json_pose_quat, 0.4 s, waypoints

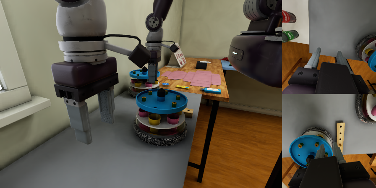R 423 -73 189, 0 1 -100, 12 -99 -1, 30. L 383 340 212, 0 0 -100, -1 -100 0, 55. Base. Camera 209 515 370, 39 -84 -38, -91 -42 -1
{"right": {"position": [0.423, -0.073, 0.189], "rotation": [0.003, -0.998, -0.060, 0.000], "gripper": 0.030}, "left": {"position": [0.383, 0.340, 0.212], "rotation": [0.001, 1.000, -0.006, 0.000], "gripper": 0.055}, "base": [0.000, 0.000, 0.000]}

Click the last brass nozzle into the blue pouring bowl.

{"right": {"position": [0.378, -0.139, 0.148], "rotation": [0.001, -1.000, -0.010, 0.001], "gripper": 0.034}, "left": {"rotation": [0.000, 1.000, -0.007, 0.000]}}
